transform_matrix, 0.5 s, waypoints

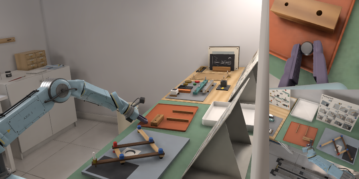R 351 733 21, 65 42 -63, 53 -85 -1, 20. Base. Camera 888 -374 559, -45 85 -28, 89 45 -7
matrix: 0.540 0.532 0.652 0.351 0.331 -0.847 0.416 0.733 0.774 -0.009 -0.633 0.021; gripper: 0.020
base: 0.000 0.000 0.000

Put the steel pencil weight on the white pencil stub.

matrix: 0.471 0.668 0.576 0.354 0.412 -0.744 0.526 0.670 0.780 -0.011 -0.625 0.077; gripper: 0.010
